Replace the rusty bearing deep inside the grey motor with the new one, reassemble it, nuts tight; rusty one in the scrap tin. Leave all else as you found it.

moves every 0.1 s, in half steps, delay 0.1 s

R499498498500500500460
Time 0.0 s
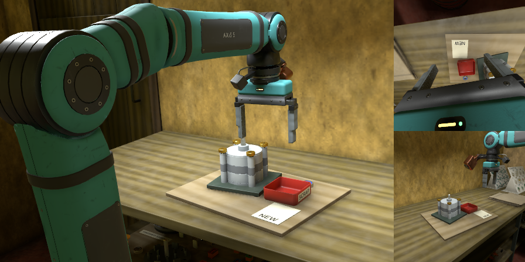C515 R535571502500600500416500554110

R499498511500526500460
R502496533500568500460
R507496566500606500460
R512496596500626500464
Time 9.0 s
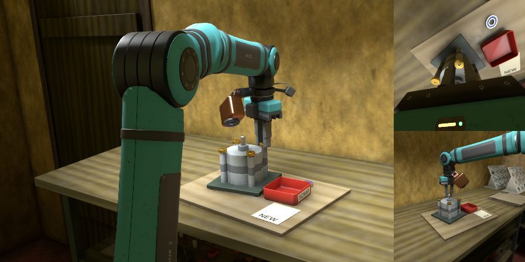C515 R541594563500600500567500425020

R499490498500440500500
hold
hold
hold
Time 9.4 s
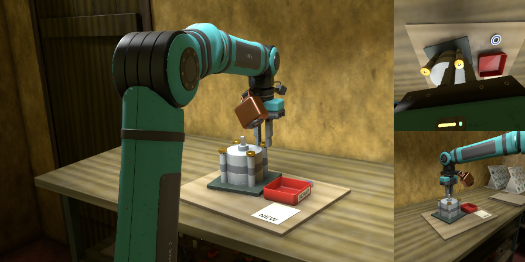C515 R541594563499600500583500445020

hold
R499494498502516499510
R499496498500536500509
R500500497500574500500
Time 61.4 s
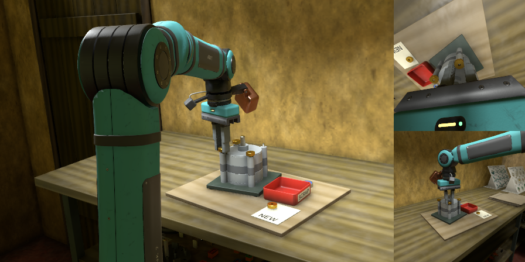C515 R512593556500600500427500569022

R499490498501396502500
R499490498500440500500
hold
hold
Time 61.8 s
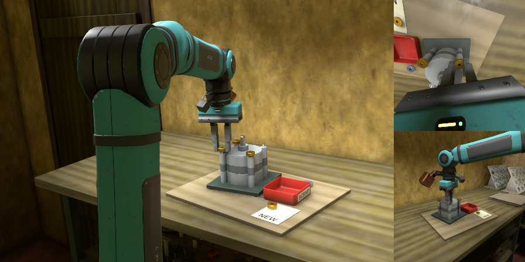C515 R512593556500600500405500531022

hold
R500496497
R502498496
R506484489501502502500
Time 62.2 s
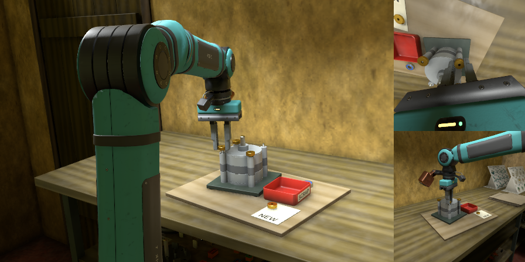C515 R512592556500600500404500529022

R514470477501504502500
R533464450500510500500
R555470420500516500500
R572482400500520500500
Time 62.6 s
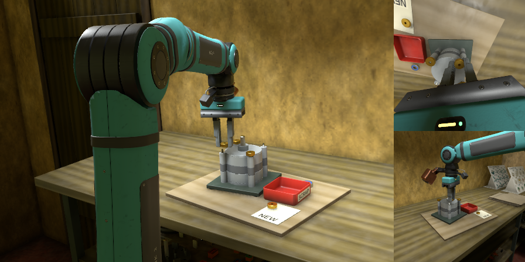C515 R515589552500600500405500532022

R582494387500520500500
R583504382499520498500
R583514380499522498500
R582524381499522498500
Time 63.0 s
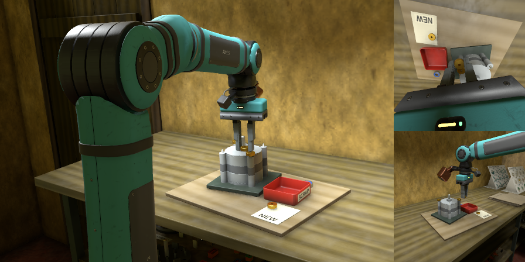C515 R528588535499600500409499542022

R582536384499522498500
R577554390499522498500
R571572401499522498500
R557588419499520498500
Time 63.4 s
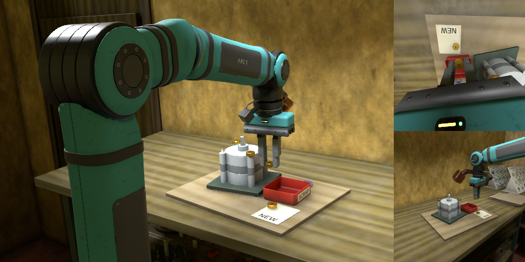C515 R540595517499600500415499553022

R543596436499520498500
R529594457499520498500
R516584473502522499500
R508566485502522499500
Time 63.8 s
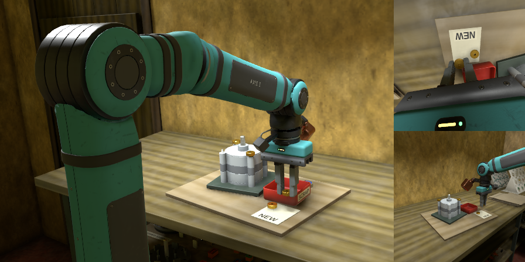C515 R548611507500600500423500564022

R502548493502520499500
R500532497500514500500
R499520498
R499512498
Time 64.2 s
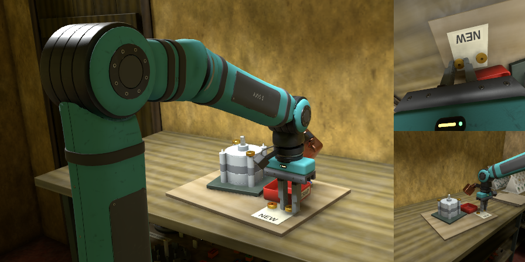C515 R548618506500600500429500570022

hold
hold
R499500498500500500510
R499500498500500500509
hold
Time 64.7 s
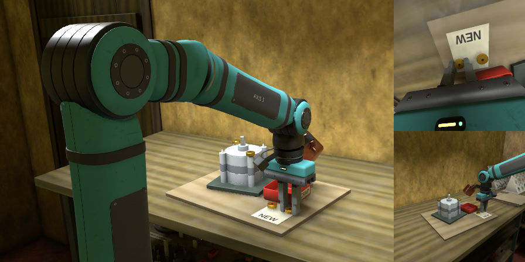C515 R548619506500600500429500571026

hold
R500494500
R498478501500504500500
R498456501500510500500
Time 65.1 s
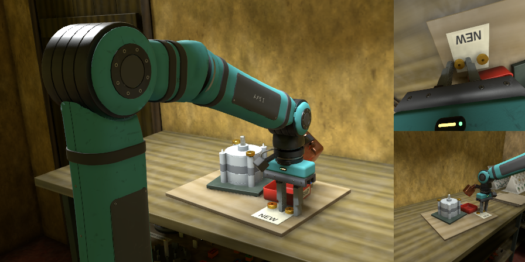C515 R548618506500600500429500571031

R495424507500536500500
R490398516500564500500
R486382536500586500500
R479380555500596500500
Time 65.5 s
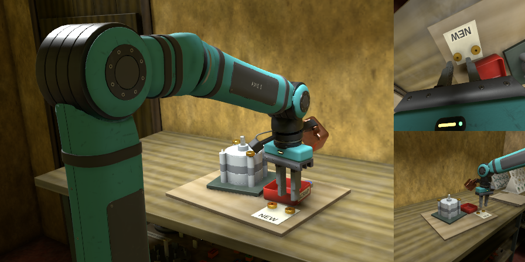C515 R547605509500600500452500587031

R471390576500600500500
R464402592500600500500
R459420608500600500500
R454436617500600500500
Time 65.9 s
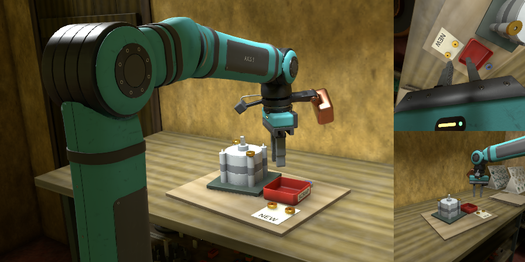C515 R543588522500600500505500600031

R453452626500600500500
R450464628500602500500
R450476631501602502500
R448484633501602502500
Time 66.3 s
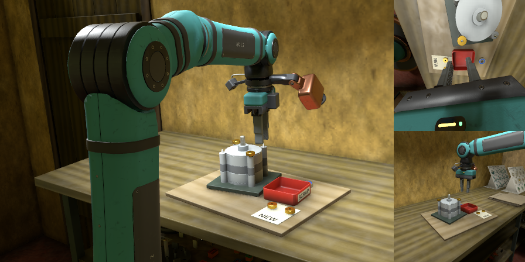C515 R536582540501600500551500586031

R450492634501600502500
R450500631501600502500
R453512620501600502500
R460522604501600502500
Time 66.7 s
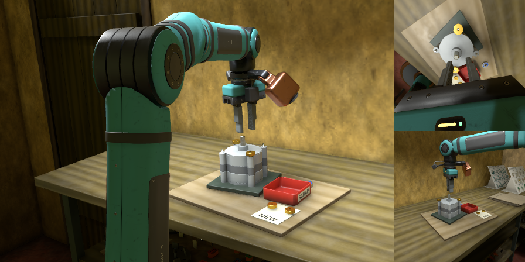C515 R527582564501600500592499540031

R472532575501602502500
R483534547501596502500
R490526522501570502500
R495518507
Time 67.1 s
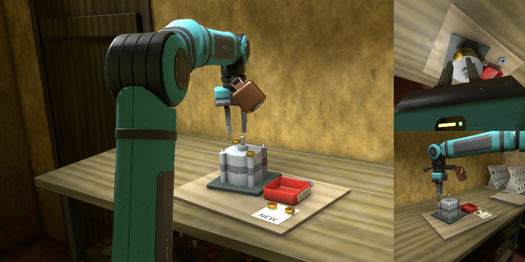C515 R524587574500600500600500493031

R498508501500516500500
hold
hold
hold
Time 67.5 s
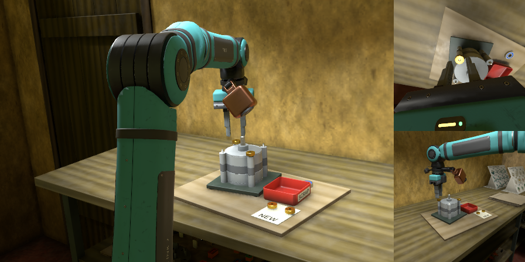C515 R523588574500600500598500482031

hold
R500506497
R500516497
R500522497
R500522497
R500520497
